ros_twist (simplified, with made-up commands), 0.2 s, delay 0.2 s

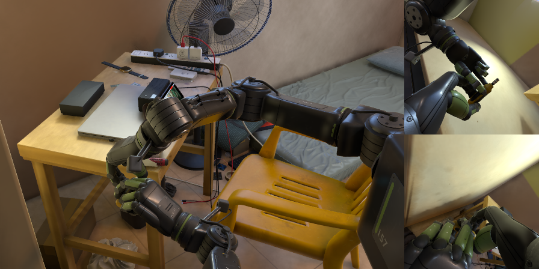R 553 -247 148, -5 -11 -99, 91 -41 0, 23, tips 15 27 124, 24 65 125, 6 65 125, -10 40 66, -21 39 60. L 564 -213 143, 82 -42 -38, -34 17 -93, 16, tips 17 -26 124, 24 -58 125, 10 -56 125, -10 -43 56, -22 -41 51. Camera 425 415 721, -3 -83 -56, -100 2 2

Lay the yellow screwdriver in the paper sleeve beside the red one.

right_twist: {linear: {x: 0.000, y: 0.000, z: 0.000}, angular: {x: 0.00, y: 0.00, z: 0.00}}
right_gripper: {position: 0.004}
right_thumb: {thumb_x: 0.000, thumb_y: -0.021, thumb_z: 0.000}
right_index: {index_x: 0.000, index_y: -0.014, index_z: 0.001}
right_middle: {middle_x: 0.005, middle_y: 0.013, middle_z: 0.001}
right_ring: {ring_x: 0.000, ring_y: 0.000, ring_z: 0.000}
right_little: {little_x: 0.000, little_y: 0.000, little_z: 0.000}
left_twist: {linear: {x: 0.000, y: 0.000, z: 0.000}, angular: {x: 0.00, y: 0.00, z: 0.00}}
left_gripper: {position: 0.001}
left_thumb: {thumb_x: 0.000, thumb_y: 0.000, thumb_z: 0.000}
left_index: {index_x: 0.000, index_y: 0.000, index_z: 0.000}
left_middle: {middle_x: 0.000, middle_y: 0.000, middle_z: 0.000}
left_ring: {ring_x: 0.000, ring_y: 0.000, ring_z: 0.000}
left_little: {little_x: 0.000, little_y: 0.000, little_z: 0.000}
